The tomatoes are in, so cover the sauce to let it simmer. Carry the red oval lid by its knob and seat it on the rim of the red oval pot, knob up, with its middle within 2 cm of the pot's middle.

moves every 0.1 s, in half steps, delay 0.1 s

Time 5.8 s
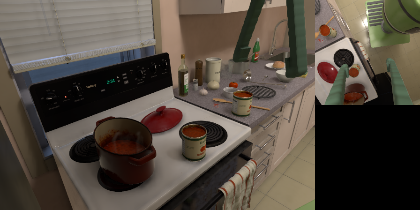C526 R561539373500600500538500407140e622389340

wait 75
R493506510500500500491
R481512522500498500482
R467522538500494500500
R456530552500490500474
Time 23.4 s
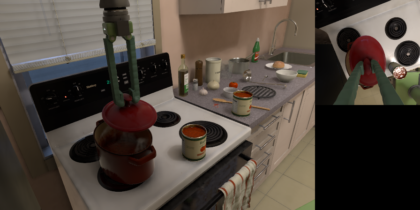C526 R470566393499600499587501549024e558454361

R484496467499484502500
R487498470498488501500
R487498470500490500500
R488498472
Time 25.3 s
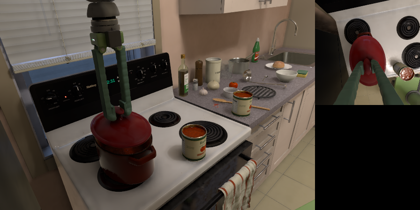C526 R465570382499600499580502560024e554458355

R502498499
R502500499
R504498499
R504498499
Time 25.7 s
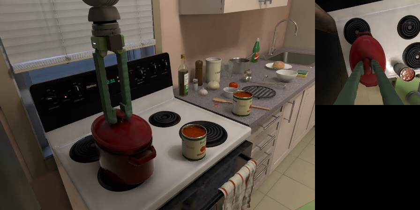C526 R466572382499600499580502560024e554458355

R502498499
R502500499
R502498499
R502498499
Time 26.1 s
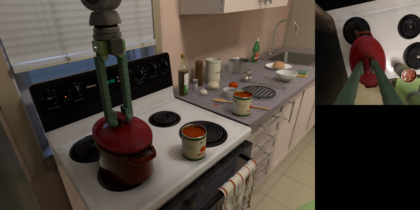C526 R466575382499600499580502560024e554459355

R500496500
R498498501
R498498501
R500500500
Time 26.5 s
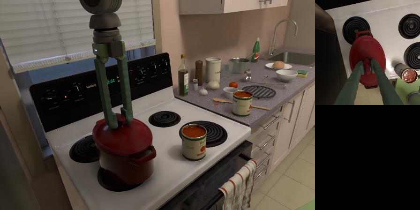C526 R465576382499600499580502560024e553461356

R500490500
R502490499
hold
hold
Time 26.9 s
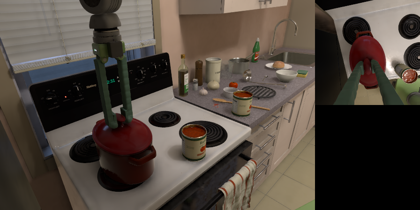C526 R465576382499600499580502560024e553461356

hold
hold
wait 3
R500500500500500500519
hold
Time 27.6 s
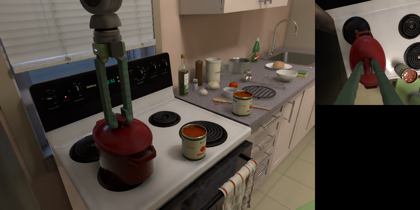C526 R466576382499600499580502560024e553461356

hold
hold
hold
hold
